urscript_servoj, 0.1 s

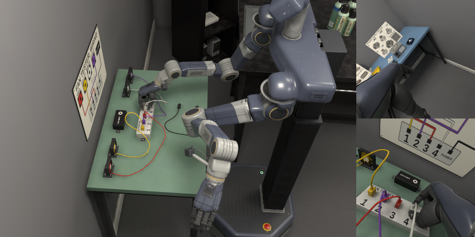R joints 17 31 -40 80 14 -61 31, 599 -74 62, 7 25 -96, 100 -2 7, 2, tips 16 35 124, 16 59 126, 7 45 63, -10 43 56, -22 42 51. L joints 5 68 64 110 -55 -90 -31, 326 557 256, 0 -1 -100, -37 -93 1, 96, tips 15 12 123, 21 -106 124, 4 -106 125, -13 -107 122, -28 -104 102. Torso joints 656. Base. Camera 367 1136 1358, 4 -66 -75, -100 -7 0
servoj([0.2906, 0.5342, -0.6944, 1.4017, 0.2373, -1.0660, 0.5326]) # right
rq_move(250) # right
set_thumb([0.016, 0.035, 0.124]) # right
set_index([0.016, 0.059, 0.126]) # right
set_middle([0.007, 0.045, 0.063]) # right
set_ring([-0.010, 0.043, 0.056]) # right
set_little([-0.022, 0.042, 0.051]) # right
servoj([0.0888, 1.1912, 1.1117, 1.9134, -0.9519, -1.5729, -0.5462]) # left
rq_move(0) # left
set_thumb([0.015, 0.012, 0.123]) # left
set_index([0.021, -0.106, 0.124]) # left
set_middle([0.004, -0.106, 0.125]) # left
set_ring([-0.013, -0.107, 0.122]) # left
set_little([-0.028, -0.104, 0.102]) # left
set_torso([0.656])
set_base([0.000, 0.000, 0.0000])

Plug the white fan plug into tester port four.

servoj([0.2912, 0.5263, -0.6966, 1.3848, 0.2296, -1.0506, 0.5265]) # right
rq_move(255) # right
set_thumb([0.020, 0.071, 0.105]) # right
set_index([0.023, 0.021, 0.104]) # right
set_ring([-0.011, 0.043, 0.056]) # right
servoj([0.0864, 1.1908, 1.1101, 1.9103, -0.9545, -1.5713, -0.5415]) # left
set_base([0.000, 0.000, 0.0001])
